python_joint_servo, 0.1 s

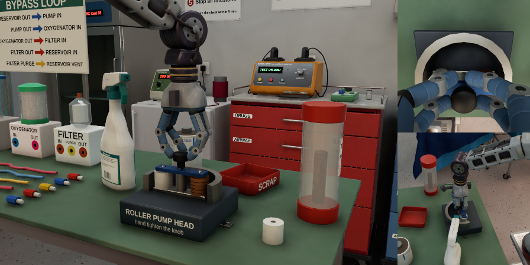R joints 29 9 111 0 60 59, 673 -221 143, 0 -1 -100, 3 -100 1, 7, tips 18 -13 143, 18 10 141, -18 23 146, -18 -23 146. Torso joints 416. Base. Camera -42 -624 352, 87 45 -20, 46 -89 0
arm.servo_j([0.509, 0.157, 1.940, -0.006, 1.044, 1.031])
arm.gripper.move(0.007)
arm.move_thumb(0.018, -0.013, 0.143)
arm.move_index(0.018, 0.010, 0.141)
arm.move_middle(-0.018, 0.023, 0.146)
arm.move_ring(-0.018, -0.023, 0.146)
torso.move(0.416)
base.move(0.000, 0.000, 0.000)

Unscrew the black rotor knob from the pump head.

arm.servo_j([0.495, 0.142, 1.957, -0.005, 1.039, 0.538])
arm.gripper.move(0.028)
arm.move_thumb(0.018, -0.022, 0.146)
arm.move_index(0.018, 0.022, 0.147)
arm.move_middle(-0.018, 0.022, 0.147)
arm.move_ring(-0.018, -0.023, 0.147)
